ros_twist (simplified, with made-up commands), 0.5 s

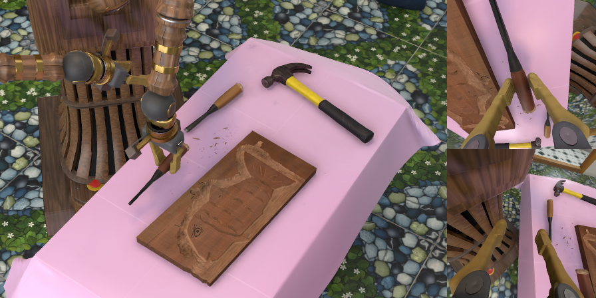R 208 62 145, -47 63 -62, 81 59 0, 55. L 432 103 63, -7 7 -100, -72 -69 0, 25. Camera 1546 -22 1386, -64 15 -75, 20 98 2

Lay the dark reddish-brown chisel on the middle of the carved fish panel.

right_twist: {linear: {x: 0.000, y: 0.000, z: 0.000}, angular: {x: 0.00, y: 0.00, z: 0.00}}
right_gripper: {position: 0.055}
left_twist: {linear: {x: 0.095, y: 0.183, z: 0.002}, angular: {x: -0.01, y: -0.01, z: -0.08}}
left_gripper: {position: 0.000}
